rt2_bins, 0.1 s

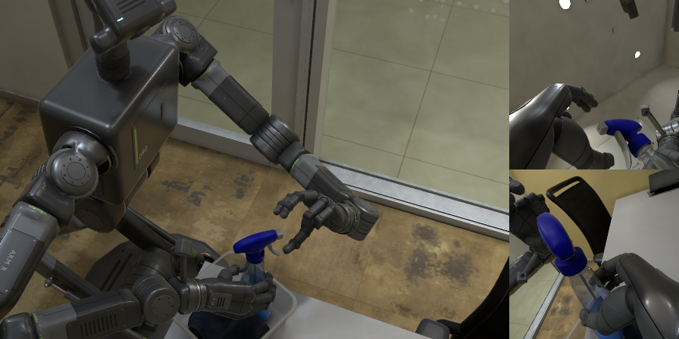R 404 -179 902, 9 84 -53, 99 -10 1, 41, tips 15 21 124, 21 74 125, 4 80 126, -12 81 122, -27 74 109. L 452 -137 1021, -37 -93 7, 22 -16 -96, 74, tips 15 -2 124, 24 -91 125, 6 -92 126, -10 -40 66, -21 -39 59. Camera 646 -774 1939, -25 62 -75, 93 37 0

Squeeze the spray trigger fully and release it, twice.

0 128 128 128 128 128 128 185 128 128 128 128 128 128 128 128 128 128 128 128 128 128 128 127 129 129 130 117 135 58 128 128 128 128 128 128 128 128 128 128 128 128 128 128 128
